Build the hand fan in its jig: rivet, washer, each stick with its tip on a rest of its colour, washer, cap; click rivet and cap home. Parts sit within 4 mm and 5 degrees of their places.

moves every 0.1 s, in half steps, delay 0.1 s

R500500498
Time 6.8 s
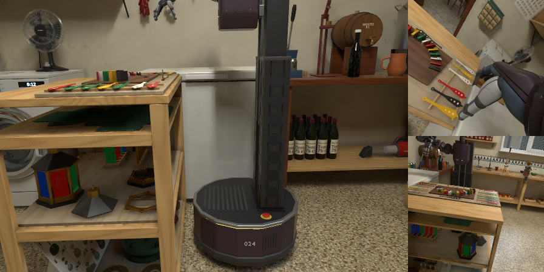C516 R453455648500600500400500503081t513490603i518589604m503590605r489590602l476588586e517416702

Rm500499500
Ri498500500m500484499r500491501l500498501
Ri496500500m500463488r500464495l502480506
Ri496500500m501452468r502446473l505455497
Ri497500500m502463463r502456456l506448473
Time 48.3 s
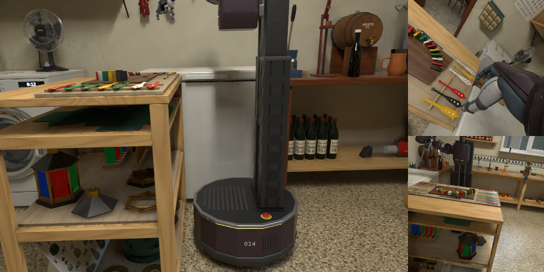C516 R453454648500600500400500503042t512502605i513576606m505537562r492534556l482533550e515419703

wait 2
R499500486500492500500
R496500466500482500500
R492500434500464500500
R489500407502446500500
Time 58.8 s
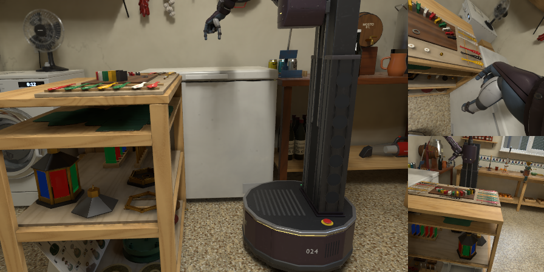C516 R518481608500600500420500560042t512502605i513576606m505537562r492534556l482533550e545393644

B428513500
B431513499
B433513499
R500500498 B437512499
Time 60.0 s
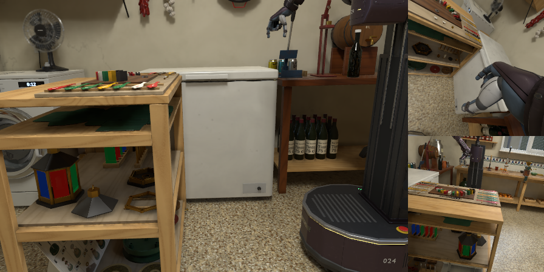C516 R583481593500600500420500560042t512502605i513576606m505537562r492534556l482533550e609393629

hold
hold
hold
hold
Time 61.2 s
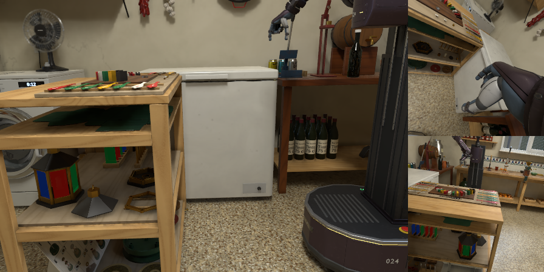C516 R583486593500600500420500560042t512502605i513576606m505537562r492534556l482533550e610397629

R500542498e500544502
R500550498e498550500
R502556498e494554498
R502556498e494554498
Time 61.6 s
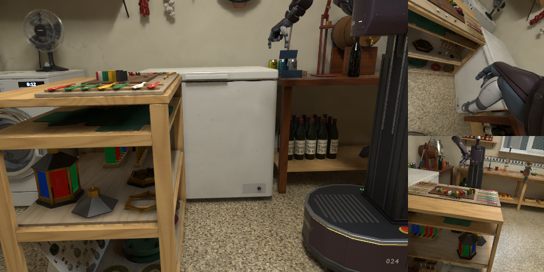C516 R583495593500600500420500560042t512502605i513576606m505537562r492534556l482533550e609406629

R502550498e498548500
R500546498e500546500
R500544498e500546502
R500542498e502544502
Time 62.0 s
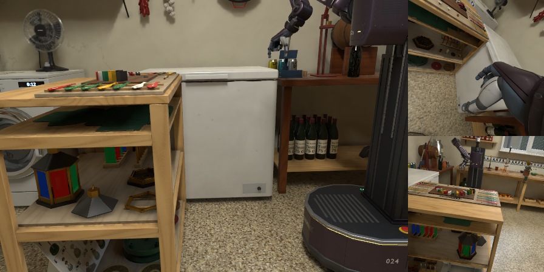C516 R583506593500600500420500560042t512502605i513576606m505537562r492534556l482533550e608416629

R502542498e502544502
R502546498e500546500
R502546498e500546500
R500546498e500546500
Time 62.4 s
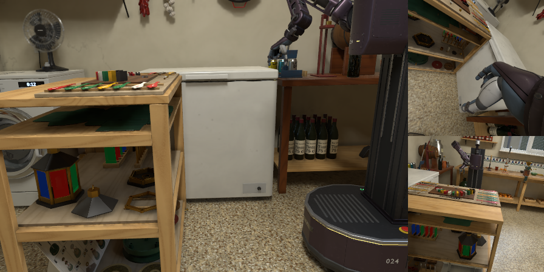C516 R583514593500600500420500560042t512502605i513576606m505537562r492534556l482533550e608425629

R500544498e502546502
R502548498e500548502
R502546498e502548502
R502548498e500548500
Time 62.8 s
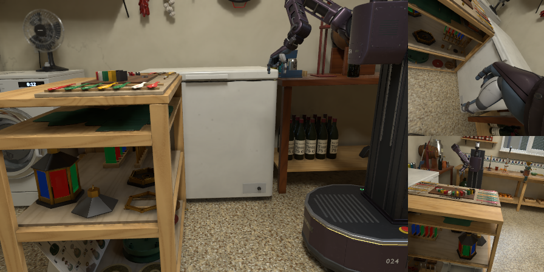C516 R583524593500600500420500560042t512502605i513576606m505537562r492534556l482533550e609434629

R500546498e500548500
R500546498e500546500
R500548498e500548502
R502548498e502548502
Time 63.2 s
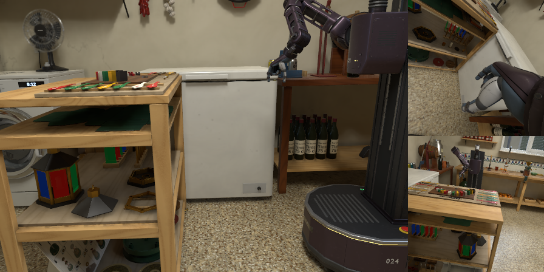C516 R583533593500600500420500560042t512502605i513576606m505537562r492534556l482533550e609443629

R502548498e502550502
R502548498e500550502
R500548500e500548502
R500550500e498548500
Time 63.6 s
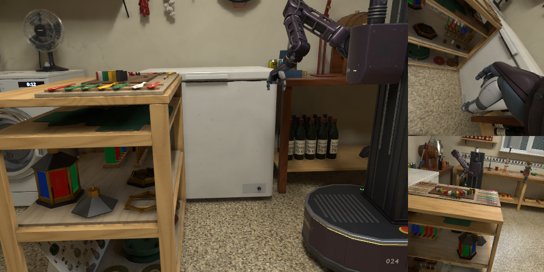C516 R583543593500600500420500560042t512502605i513576606m505537562r492534556l482533550e609453629

R500546498e500546500
R502546498e500548500
R502544498e502546502
R502544498e502546502
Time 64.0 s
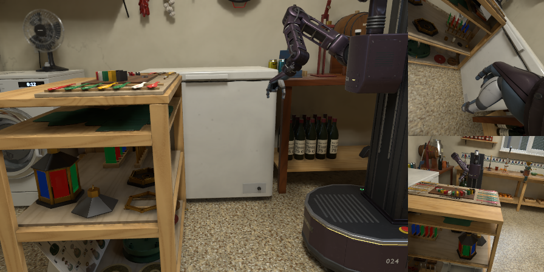C516 R583552593500600500420500560042t512502605i513576606m505537562r492534556l482533550e609462629

R500546498e502546500
R500548498e500548500
R500548500e500548500
R502546498e500548502
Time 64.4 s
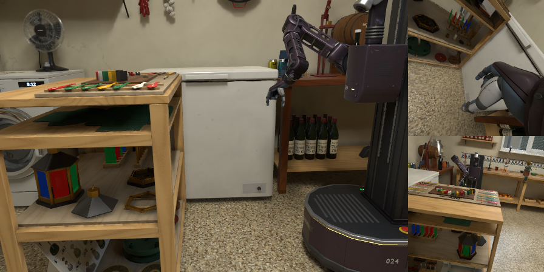C516 R583560593500600500420500560042t512502605i513576606m505537562r492534556l482533550e609471629

R502546498e500548502
R502548498e500548500
R500548500e500548500
R500546500e500546500
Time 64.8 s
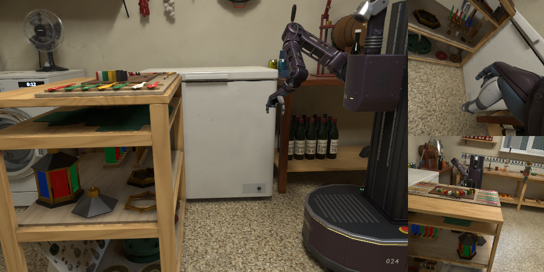C516 R583569593500600500420500560042t512502605i513576606m505537562r492534556l482533550e609480629

R500542498e500544502
R502542498e502544502
R502536498e506540502
R502532498e508536502
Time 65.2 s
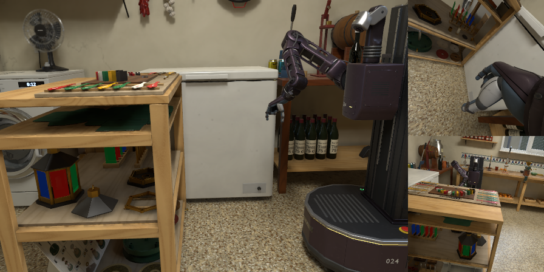C516 R583577593500600500420500560042t512502605i513576606m505537562r492534556l482533550e609489629

R500524498e506526502
R500516500e502518502
R500508500
hold
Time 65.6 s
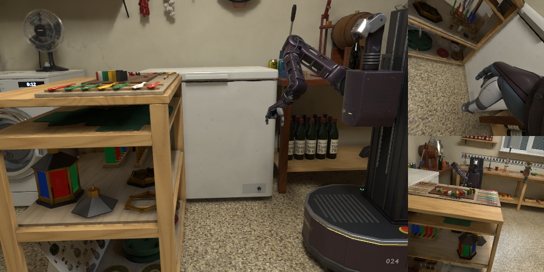C516 R583581593500600500420500560042t512502605i513576606m505537562r492534556l482533550e610492629

hold
hold
R500510506498502502500t500505500i499495500
R499522516496504502500t500510500i499490500
R498544534492506506500i500490500
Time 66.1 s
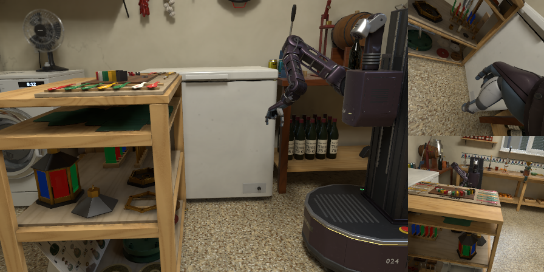C516 R583582594500600500421500561038t512504605i512574606m505537562r492534556l482533550e609494631

R497560550490510509500t500509500i500491500
R496572564487512511500t500508500i500488500
R494574572485514513500t500508500i500494500e524594597
R494576576485516515500t500509500i500492500e540612608
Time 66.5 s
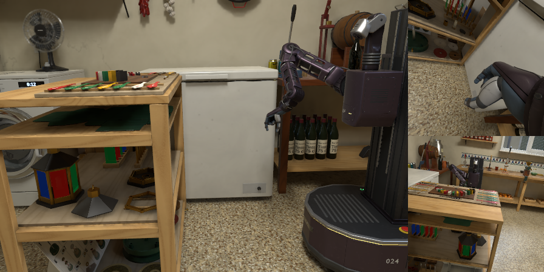C516 R581593604494600492425500566021t512516605i512561606m505537562r492534556l482533550e610507644

R497578580485518517500t501505499i501490498e558616605
R497578580485516517500t502521493i504475491m500500498r500500498l500500498e574612594
R499578578485516517500t501508498i501491498m500500499r500500499l500500499e585608581
R497576578487516519500t500499501i499507502m500500501r500500501l501500500e588602567
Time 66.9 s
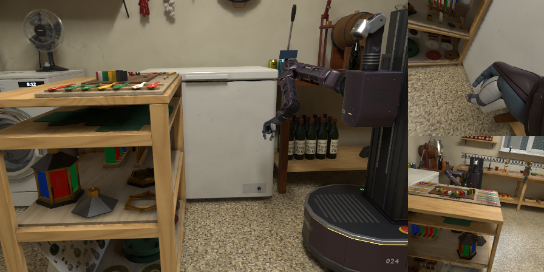C516 R580608619483597483432501573000t513530602i515543602m505537561r492534555l482533549e623529662

R497576580487516519500t499492503m500500501r500500501l500500501
R497576580487516519500e582578535
R497576578487516519500e570568524
R499578580489516519500e557560515
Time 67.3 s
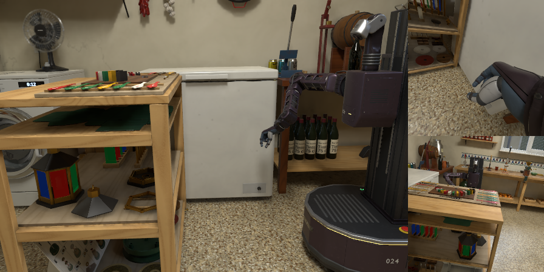C516 R579625636468592476442500581009t513524605i513555606m505537562r492534555l482533550e638545670

R497578578487516519500e540552506
R497578578487516519500e532552500
R496576576489516521500e528554496
R496560564491514519500e530554494
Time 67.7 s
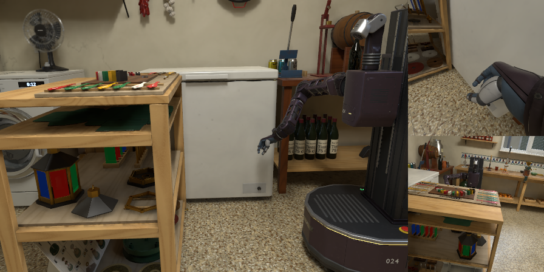C516 R578638650456586474449500586010t513524605i513555606m505537562r492534555l482533550e645554671

R495548556491512517500e540556494
R497534550493512514500e550558491
R499524554493512514500e553558489
R501514554495512514500e555550489
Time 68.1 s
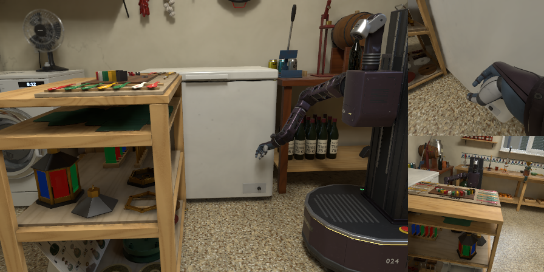C516 R577647662444578473457500590010t513524605i513555606m505537562r492534555l482533550e654565669

R503506544495510512500e542534492
R502502528e526522492
R499498512498504504500
hold
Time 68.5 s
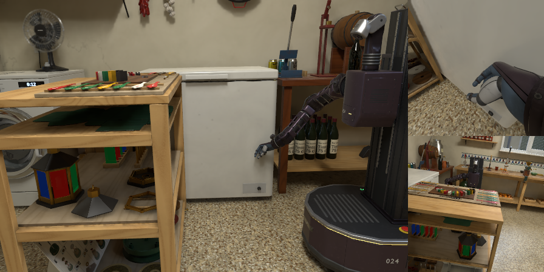C516 R577648669439575474461501592010t513524605i513555606m505537562r492534555l482533550e660570668

R500500498
hold
hold
B502501499
B508503497
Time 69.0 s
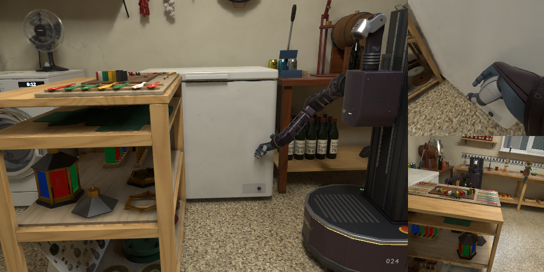C516 R577648669438574474462501592010t513524605i513555606m505537562r492534555l482533550e659570668

B516506495
B524510492
R498500500 B532513489
B539516487
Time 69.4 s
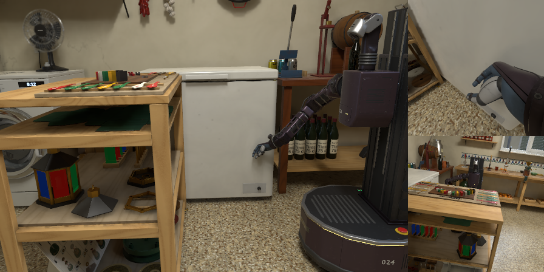C516 R570648668438574475464500593010t513524605i513555606m505537562r492534555l482533550e653570665

B545518485
B551521483
B556523481
B561524479
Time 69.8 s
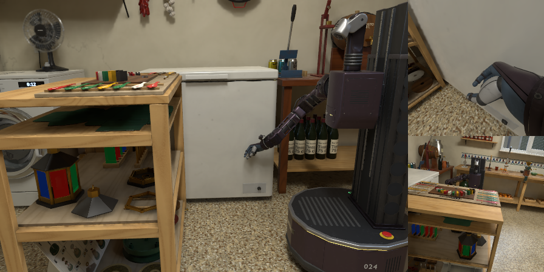C516 R554648666436574478468500595010t513524605i513555606m505537562r492534555l482533550e636570659

B563525478
B566526477
B567527477
B568527477
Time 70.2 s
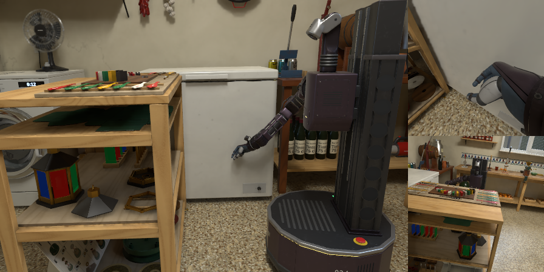C516 R536648665435574482474500597010t513524605i513555606m505537562r492534555l482533550e615570652

B568527477
B565526478
B562524478
B559523479
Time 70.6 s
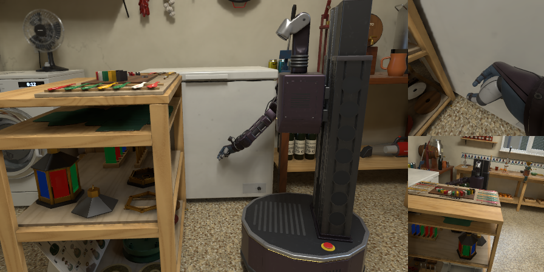C516 R513648664434574487481501598010t513524605i513555606m505537562r492534555l482533550e594570647

B556522481
B550521483
B545518485
B538515487
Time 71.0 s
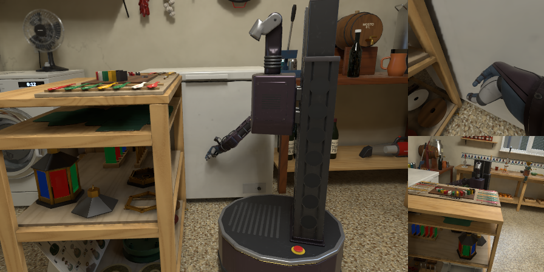C516 R496648666434574491486501599010t513524605i513555606m505537562r492534555l482533550e576570644

B530512490
B522510492
B515507494
hold
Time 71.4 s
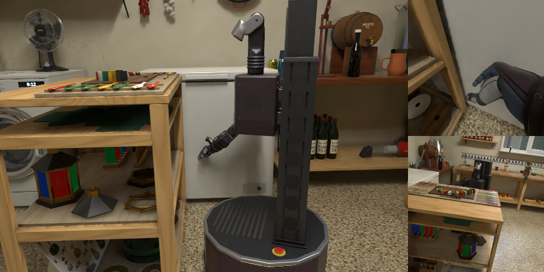C516 R488648666434574492489501599010t513524605i513555606m505537562r492534555l482533550e568570642

hold
hold
hold
hold
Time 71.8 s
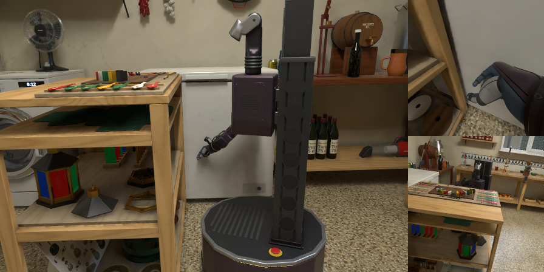C516 R489648666433574492489501599010t513524605i513555606m505537562r492534555l482533550e568570642

hold
R500502500
R500510500e500512500
R500522498e500522500
R500532498e500534500
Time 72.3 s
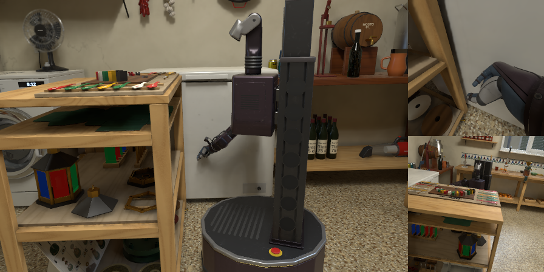C516 R489650666433574492489501599010t513524605i513555606m505537562r492534555l482533550e568572642

R500540500e500542500
R500548500e500550498
R500558500e498558496
R500556500e498556496
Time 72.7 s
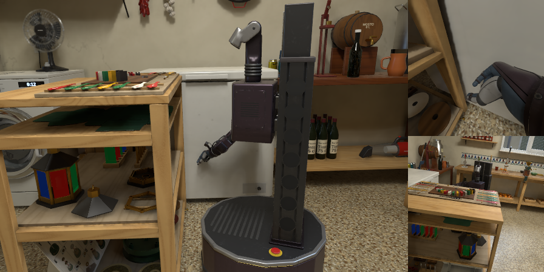C516 R489660666433574492489500599010t513524605i513555606m505537562r492534555l482533550e568581642

R500550498e500552498
R500544498e500546500
R500546498e500546500
R500544500e500546500
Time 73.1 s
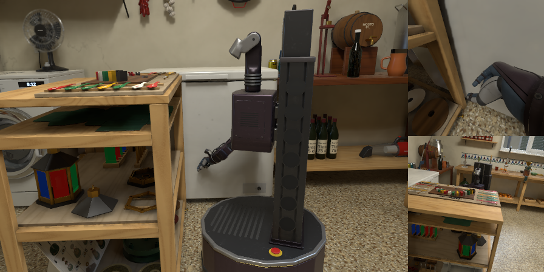C516 R489669666433574492489500599010t513524605i513555606m505537562r492534555l482533550e567591642

R500544500e500546500
R500542500e500544500
R500542500e500544500
R500542500e500544500
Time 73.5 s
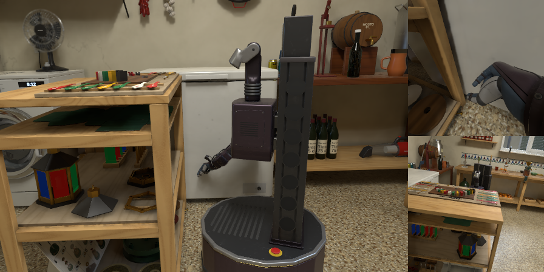C516 R489678666433574492489500599010t513524605i513555606m505537562r492534555l482533550e568599642

R500542500e500544500
R500542498e500544500
R498544498e500546500
R500546498e500548500
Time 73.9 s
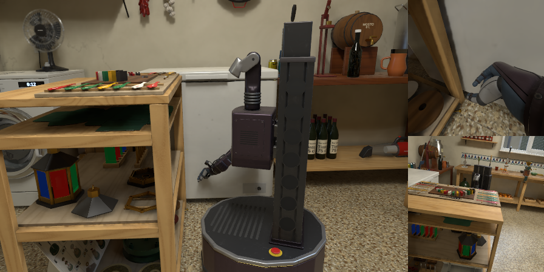C516 R489685666433574492489500599010t513524605i513555606m505537562r492534555l482533550e568608642

R500548500e500548500
R500546500e500548500
R500548500e500550500
R500548500e500550500
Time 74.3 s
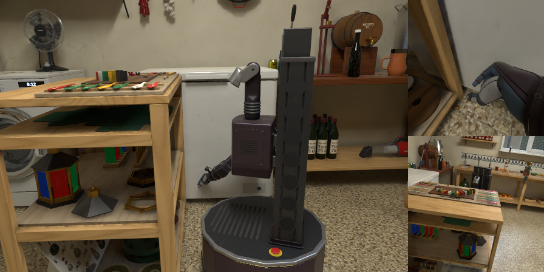C516 R488695666433574492489501599010t513524605i513555606m505537562r492534555l482533550e568617642

R500546500e500548500
R500544500e500546500
R500542500e500544500
R500544500e500546500
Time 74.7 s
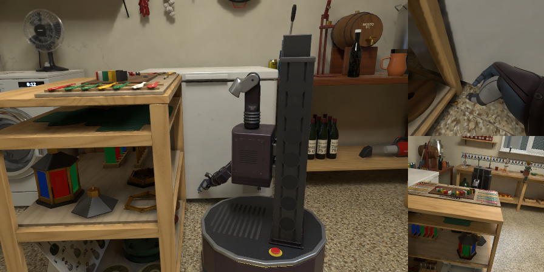C516 R489704666433574492489500599010t513524605i513555606m505537562r492534555l482533550e568626642

R500540500e500542502
R500532500e502536504
R500520500e502524504
R500510500
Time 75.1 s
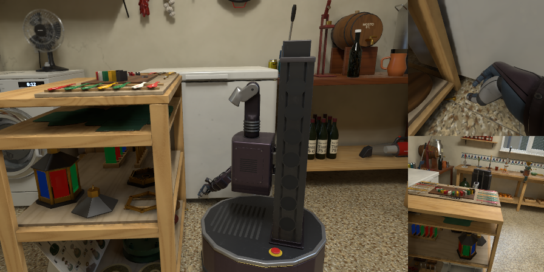C516 R489711666433574492489501599010t513524605i513555606m505537562r492534555l482533550e568633642

hold
hold
R494506498
R488514497
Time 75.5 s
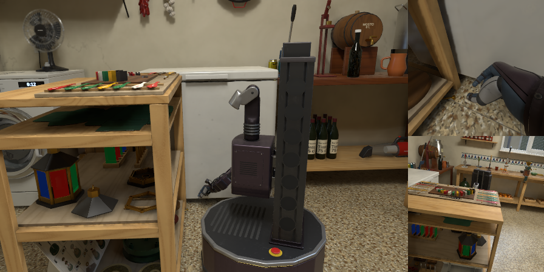C516 R488712666433574492489500599010t513524605i513555606m505537562r492534555l482533550e568634642

R478526497e489538483
R470536496e484554473
R464542494e478566463
R458544494e471566458
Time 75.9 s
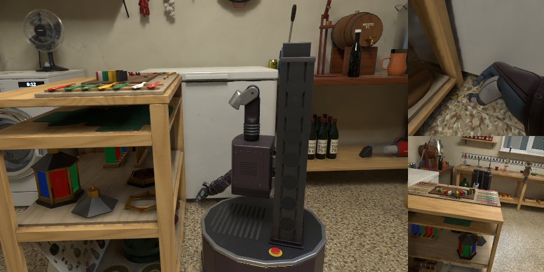C516 R483718666433574492489501599010t513524605i513555606m505537562r492534555l482533550e565643638

R460538494502500500500e470558460
R462530494e470548466
R472514496e479530477
R482506497e487518485
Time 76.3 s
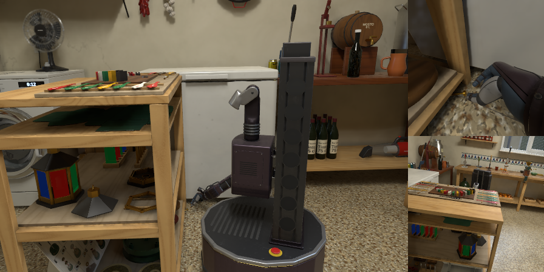C516 R476724665433574492489500599010t513524605i513555606m505537562r492534555l482533550e559652631

hold
hold
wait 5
R500500504
hold
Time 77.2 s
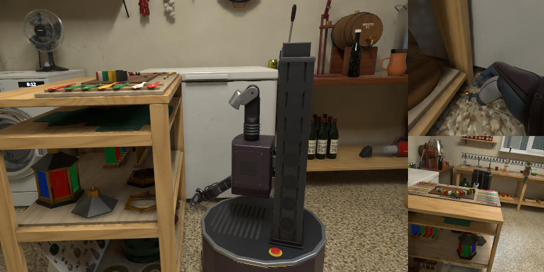C516 R475724665433574493489500599010t513524605i513555606m505537562r492534555l482533550e559653630

hold
hold
hold
R496502500
R494506498
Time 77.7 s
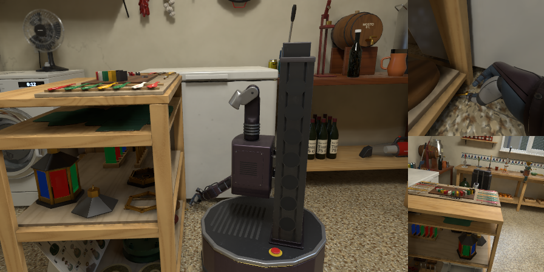C516 R475725665433574493489500599010t513524605i513555606m505537562r492534555l482533550e558653630

R492508496e495514486
R492508496e495516484
R494508496e493514486
R492508496e491510490
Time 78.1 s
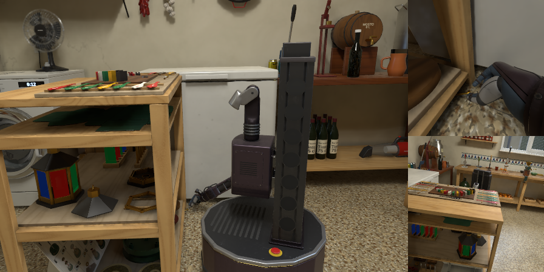C516 R473727664433574492489500599010t513524605i513555606m505537562r492534555l482533550e557656628

R492508498e490508493
R492508498e490508493
R492506496e489506491
R492506496
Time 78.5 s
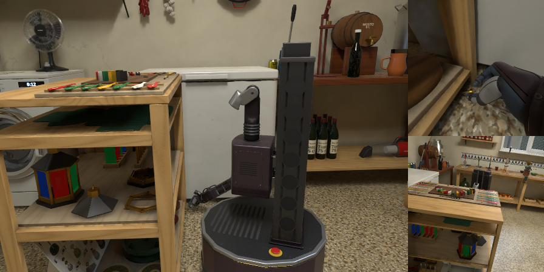C516 R472728664433574493489500599010t513524605i513555606m505537562r492534555l482533550e555657627

R492506498
R492508496
R492508496
R494508496
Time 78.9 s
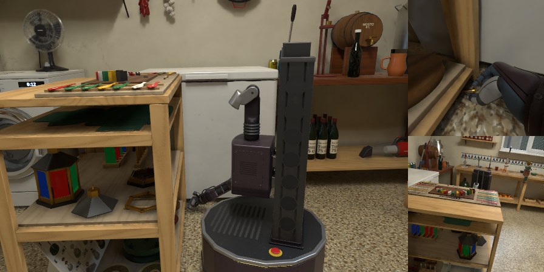C516 R470730663433574493489500599010t513524605i513555606m505537562r492534555l482533550e553658625

R494508498e491512486
R492508496e491514484
R494508498e491510488
Re492506492
